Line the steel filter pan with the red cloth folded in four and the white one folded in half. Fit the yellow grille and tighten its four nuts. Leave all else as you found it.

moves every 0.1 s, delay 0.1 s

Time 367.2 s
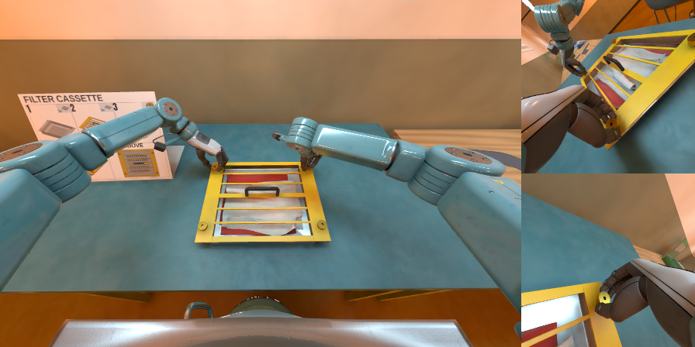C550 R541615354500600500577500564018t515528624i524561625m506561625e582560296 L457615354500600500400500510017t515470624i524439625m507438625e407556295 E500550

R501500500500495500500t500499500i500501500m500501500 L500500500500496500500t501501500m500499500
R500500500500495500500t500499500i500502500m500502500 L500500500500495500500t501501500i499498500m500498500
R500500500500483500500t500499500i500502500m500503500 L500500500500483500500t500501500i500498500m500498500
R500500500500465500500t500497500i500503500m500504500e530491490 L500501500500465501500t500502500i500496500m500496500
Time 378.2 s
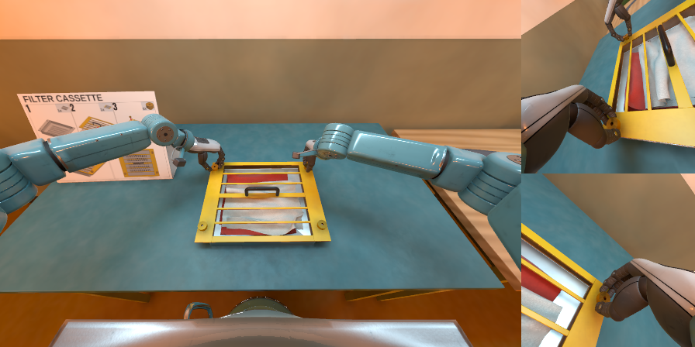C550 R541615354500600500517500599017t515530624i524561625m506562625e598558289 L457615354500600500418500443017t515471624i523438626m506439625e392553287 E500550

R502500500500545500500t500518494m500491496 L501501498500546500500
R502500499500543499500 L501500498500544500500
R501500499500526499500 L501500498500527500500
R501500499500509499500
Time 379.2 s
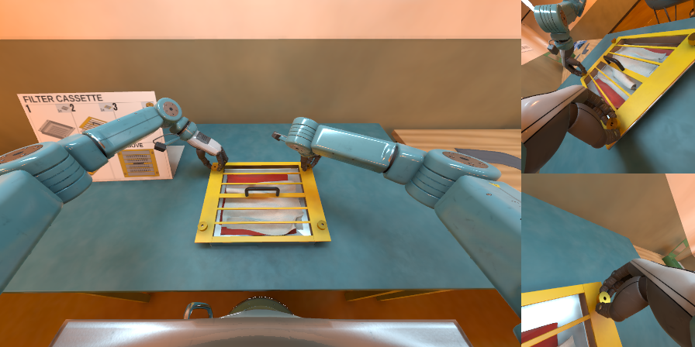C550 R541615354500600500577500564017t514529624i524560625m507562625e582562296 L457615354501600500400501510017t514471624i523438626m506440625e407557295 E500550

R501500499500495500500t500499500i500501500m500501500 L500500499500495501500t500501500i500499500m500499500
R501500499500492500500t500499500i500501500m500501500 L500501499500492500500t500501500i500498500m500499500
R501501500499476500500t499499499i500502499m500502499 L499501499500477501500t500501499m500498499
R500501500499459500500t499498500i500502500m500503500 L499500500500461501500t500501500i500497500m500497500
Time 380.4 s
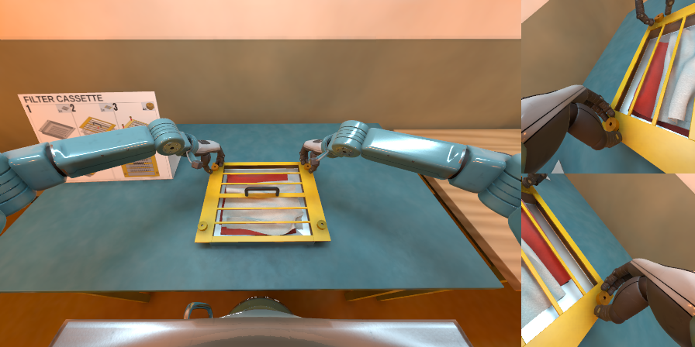C550 R541615354500600499466501594029t515524624i524568625m507569625e605554285 L457615353499600499455499411029t514476624i523431626m506431625e391553287 E500550

R500500501500463501500 L499499501500462500500
R500499501501463500500 L500500501500463500500
R499500500501462500500 L500501500500462500500
R499500499500460500500 L500500500500460500500e529506515
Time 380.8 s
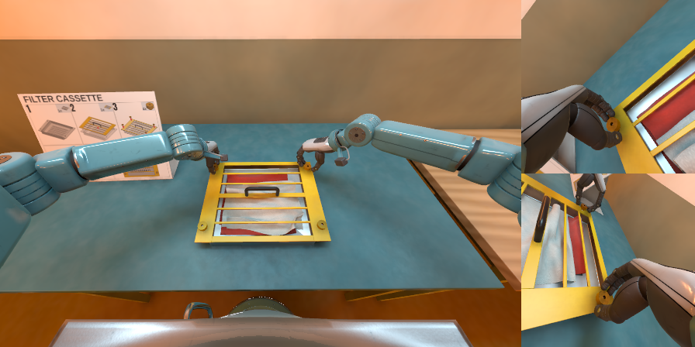C550 R541615354500600500422500562029t515524624i524569625m507569625e605552286 L457615354500600500510500400029t514476624i523431626m507431625e397557290 E500550

R499500499500457500500 L500500500500457501500
R499500499500453500500 L499500501500454501500
R500501499500452500500 L500501500500454501500
R499500500500468500500 L500500499500469501500
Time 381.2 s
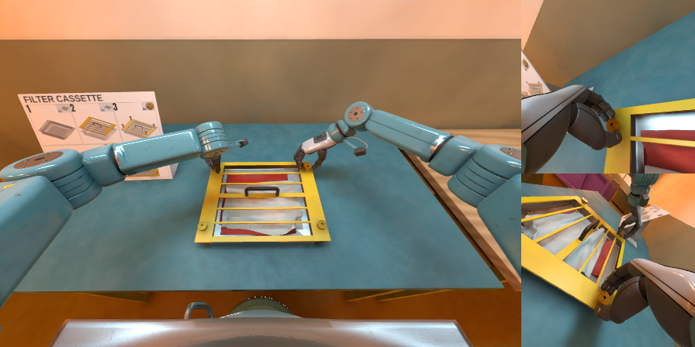C550 R541615354500600500400500504029t515524624i524569625m507569625e593556293 L457615354500600500567500425029t514476624i523431626m507431625e411561296 E500550

R499499500500487500500 L500500498500487500500
L499500499
hold
R501501500
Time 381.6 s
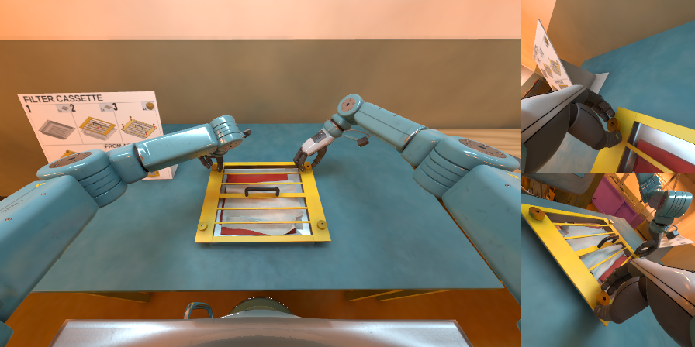C550 R541615354499600500403499476029t515524624i524569625m507569625e583556297 L457615353500600500585500447029t514476624i523431626m507431625e419563298 E500550

hold
Rt500505500i500495500m500495500 Lt501495500i500506500m500504501
hold
Rt500505500i500495500m500495500 Lt501495500i500507499m500505500
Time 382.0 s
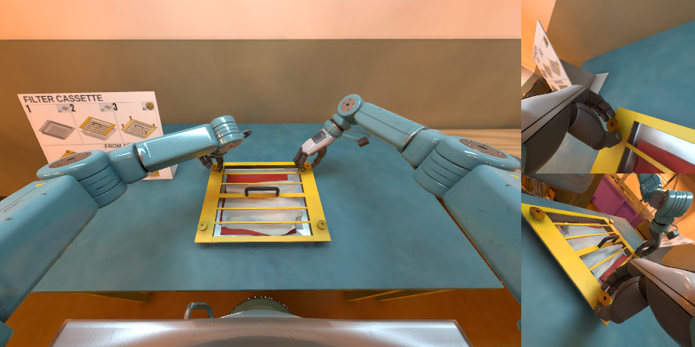C550 R541615354500600500403499476028t515525624i524568625m507568625e583556297 L457615353500600500585500447027t515475624i523432626m507432625e419563298 E500550

Rt500499500i500495500m500495500 Lt500501500i500507500m500506500
Ri500495500m500498500 Lt500501500i500501500m500506500
Rt501504499i500499499 Lm500503500
Rt501513497i499497498m499497498 Lt501491498i499504498m499502498
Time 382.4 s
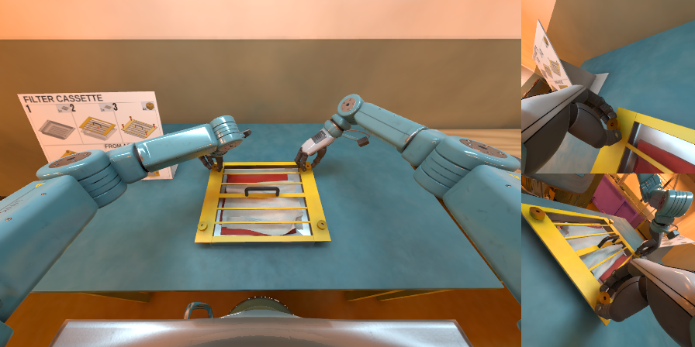C550 R541615354500600500403499476021t515526625i524562626m507563626e583556297 L457615354500600500585500447021t515474625i524438626m507438626e419563298 E500550

Rt502517496i499495498m499495497 Lt501484496i499508497m499504497
R500500500500510500500m499494497 L501500500500510500500t501486497i499507498e491495499
R500500501500530499500i499493498 L500500500500530500500t501486497i499508498m500506498
R500500500500544500500m500494498 L500500500500544500500
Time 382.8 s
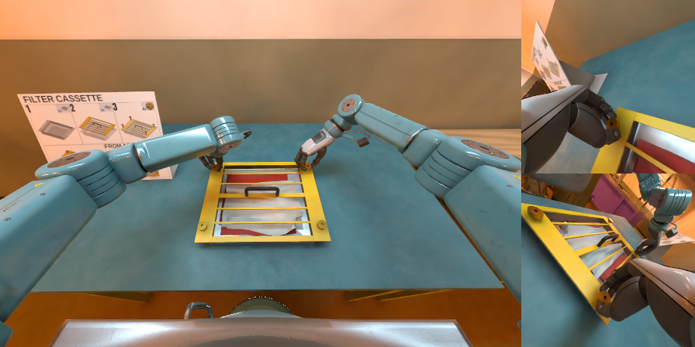C550 R541615354500600500402500481018t515530624i524563625m506562625e585556296 L457615353500600500582500442017t515471624i524438625m506438625e417562297 E500550

R500500500501546501500t502515496i498492498e542494478 L500500500500546500500t501486496e461490486
R500500501500544500500t502517495i498491498m500493498 L500500500500544500500t501484495i498509497m500507497
R500500501500541500500t502519494i498490497m500492497 L500500500500540500500t501486496
R500500500500538501500t502518494 L500500500500538500500
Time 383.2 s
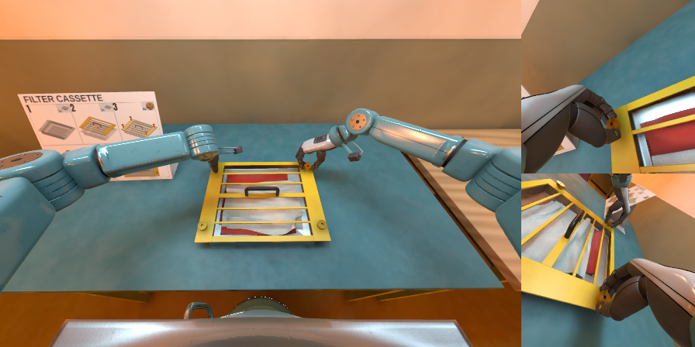C550 R541615354501600500410501544017t515530624i524563625m506562625e602554288 L457615354499600500530500405017t515470624i524438626m506438625e402558292 E500550

R500500500500538501500 L500500500499537499500t501484495i498510497m500508497
R500500500500538501500 L500500500499537499500t502482494i498511496m500509496e483489491
R500500500500539501500 L501500500499538500500
R500500501500539500500 L501500499500538500500e493485498
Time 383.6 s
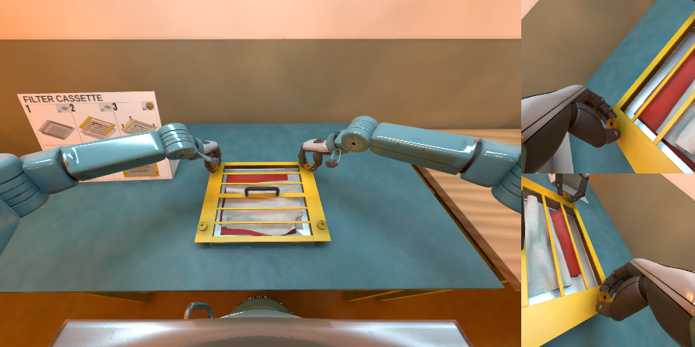C550 R541615354500600500447500585017t514530624i524562625m506562625e606551285 L457615354500600500475500403017t515470624i524438626m506438625e392555287 E500550

R500500501500538500500 L500500499500538499500t501484495i499510497m499508497
R500500501500538500500 L500500499500537500500t502482494i499511497m499509496
R501500501500538500500 L500500500500537500500
R501500501500538500500 L501500500499538500500
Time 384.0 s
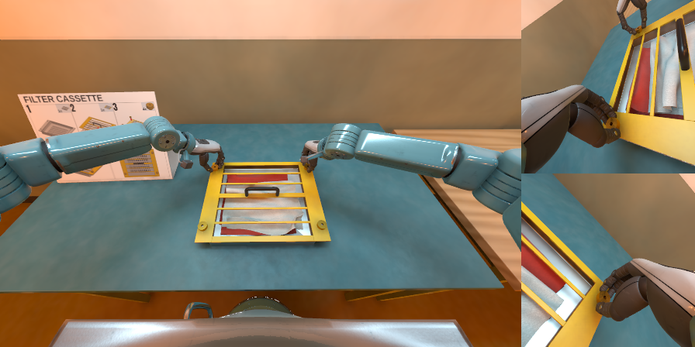C550 R541615354500600500500500600017t514530624i524562625m507562625e601555288 L457615354499600500428500431016t515470624i524438626m506438625e391551287 E500550

R501500501500540500500 L501500499500540500500i497511496
R501500501500545499500 L501500499500545500500
R501500500500546499500 L501500499500546500500
R501500500500530499500 L501500499500531499500
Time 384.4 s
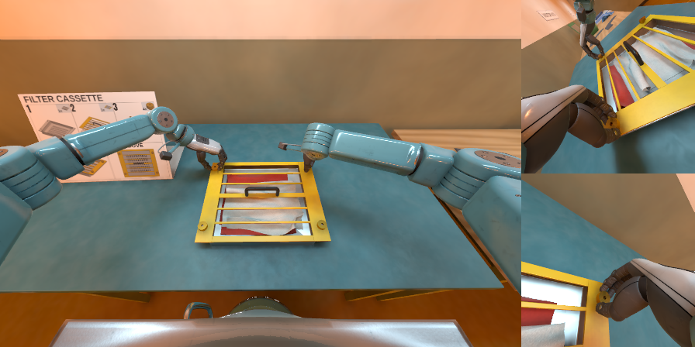C550 R541615354499600500556500583017t514529624i524562625m507561625e589559294 L457615354500600500402499483016t515470624i524438626m506438625e399555292 E500550

R501500500500512500500
hold
R501500500499500500500 L500499499500500501500
hold
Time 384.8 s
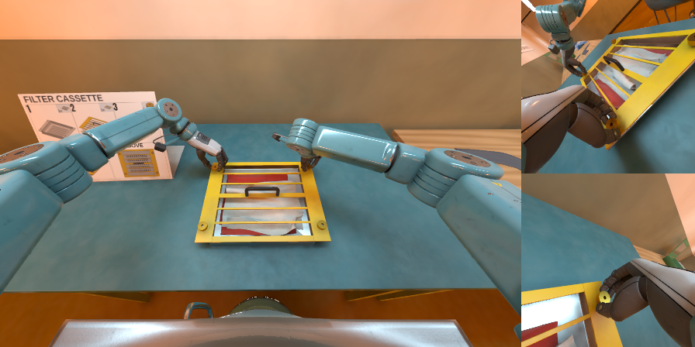C550 R541615354500600501576500565017t514529624i524562625m507561625e582561296 L457615354501600500401501510016t515471624i524439625m505439625e407556295 E500550

hold
R501499500500498500500t503515496i499493498m500495498 L500500499500498501500t501486496i499508498m500506498
R501500500500496500500t501505499i500498499m500498499 L500500499500496501500t500495499i500503499m500502499
R501500500500496500500t500499500i500501500m500501500 L500500499501495501500t500501500i500499500m500499500
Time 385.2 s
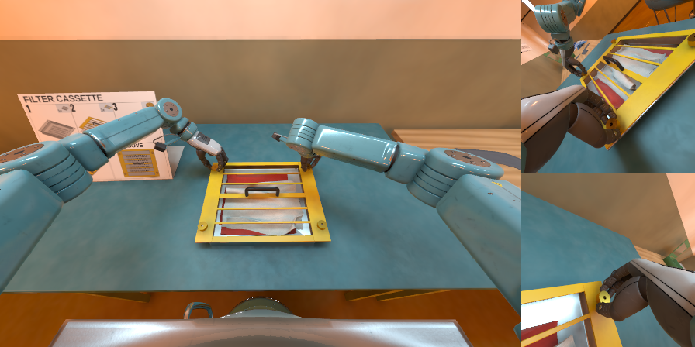C550 R541615354500600500575500566017t514529624i524562625m507561625e583561296 L457615353500600499400500509016t514471624i524439625m505439625e407556295 E500550

R501500500500492500500t499499500i500501500e507495499 L500500500500492500500t501501500i500498500m500499500
R500500501500476500500t499499500i500502500m500502500 L499500500500476500500t501501500i499498500m500498500
R500500500500461500500t499499500i500503500m500503500 L499500500500460501500t501502500i500497500m500498500
R500500499500457500500t499497499i500504500m500504500 L500500500501456500500t501504500i500494500m500495500
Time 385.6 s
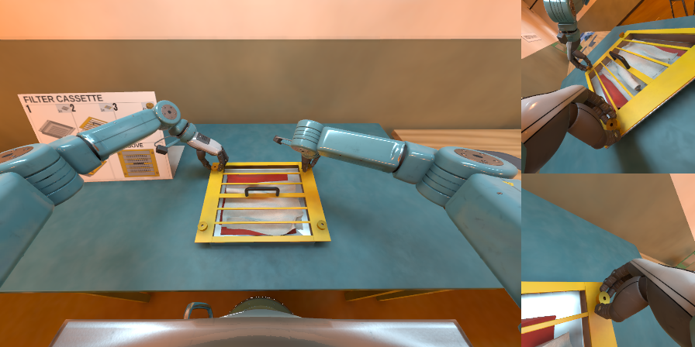C550 R541615354500600500562500578022t515526625i524563625m507563625e587559294 L457615353500600499400500491021t514473624i524437626m505437625e401556292 E500550

R500500500500459500500e531490486 L500499501501460500500t501502500m500495500e478486488
R499500500500461501500t500498500i500503500m500503500 L500500500500462499500m501496500
R499500500500463501500t501500500 L500500500500463499500i500499500e492496495
R500500499500463501500m500502500 L500500499500463500500
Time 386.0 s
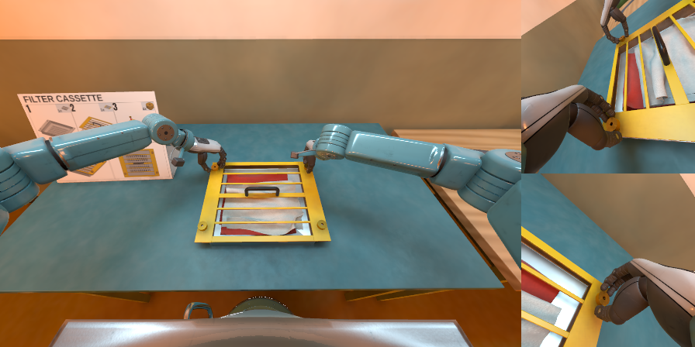C550 R541615354500600500506500600028t514524624i524567625m507567625e600556288 L457615354499600500423499436029t515475624i524431626m506432625e391551287 E500550

R500500500500463500500t501501500 L500500500500462500500
R500500500500462500500e508486497 L500499502501461500500
R500500500500462500500i499500500 L500499502501462500500
R501499501500464500500 L500500501500463500500
